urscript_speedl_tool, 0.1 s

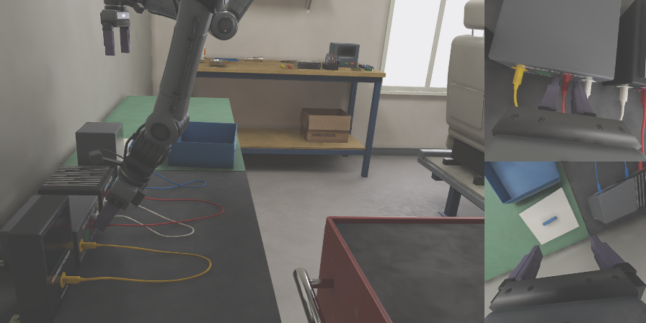R -394 136 1404, 0 100 0, -20 0 -98, 94. L -296 459 859, -54 84 -5, -8 0 100, 26. Base. Camera 511, 1 33 94, 100 -4 0

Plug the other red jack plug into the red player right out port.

speedl(in_tool([0.000, 0.000, 0.000, 0.00, 0.00, 0.00]), a=5) # right
rq_move(0) # right
speedl(in_tool([0.000, 0.003, -0.018, 0.00, 0.00, 0.00]), a=5) # left
rq_move(183) # left
set_base([0.000, 0.000, 0.00])
